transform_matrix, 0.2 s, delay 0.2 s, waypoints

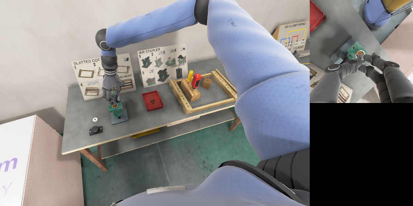R 729 64 206, -14 17 -97, -70 68 22, 0, tips 0 -9 176, 15 14 177, -15 1 174. Base. Head -17 51. Camera 132 -26 852, 60 -18 -78, -29 -96 0
matrix: -0.700 -0.699 -0.144 0.729 -0.714 0.679 0.173 0.064 -0.023 0.224 -0.974 0.206; gripper: 0.000; thumb: 0.000 -0.009 0.176; index: 0.015 0.014 0.177; middle: -0.015 0.001 0.174
base: 0.000 0.000 0.000
head: -0.291 0.888

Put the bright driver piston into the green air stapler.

matrix: -0.700 -0.699 -0.144 0.729 -0.714 0.679 0.173 0.064 -0.023 0.224 -0.974 0.201; thumb: 0.000 0.010 0.166; index: 0.015 -0.012 0.165; middle: -0.015 -0.009 0.168
base: 0.000 0.000 -0.001
